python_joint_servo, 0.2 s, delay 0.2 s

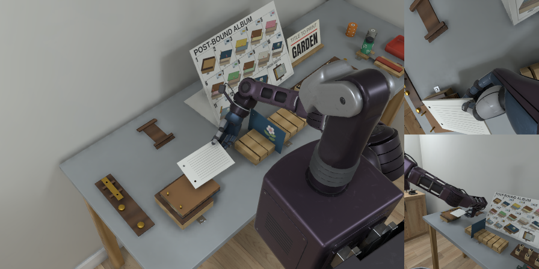R joints 52 31 -64 52 105 -75 63, 506 -92 903, -42 89 -20, 29 -8 -95, 0, tips 14 34 104, 20 45 105, 4 45 105, -10 44 102, -24 42 92. Torso joints 771. Base. Camera -155 359 1895, 55 -34 -77, -53 -85 0
arm.servo_j([0.900, 0.534, -1.114, 0.912, 1.839, -1.310, 1.102])
arm.gripper.move(0.000)
arm.move_thumb(0.014, 0.034, 0.104)
arm.move_index(0.020, 0.045, 0.105)
arm.move_middle(0.004, 0.045, 0.105)
arm.move_ring(-0.010, 0.044, 0.102)
arm.move_little(-0.024, 0.042, 0.092)
torso.move(0.771)
base.move(0.000, 0.000, 0.000)

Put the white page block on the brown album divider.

arm.servo_j([0.963, 0.368, -1.311, 0.656, 2.015, -1.384, 0.958])
arm.move_thumb(0.014, 0.060, 0.090)
arm.move_index(0.016, 0.029, 0.096)
arm.move_middle(0.004, 0.037, 0.101)
arm.move_ring(-0.009, 0.040, 0.100)
base.move(0.000, 0.000, -0.001)
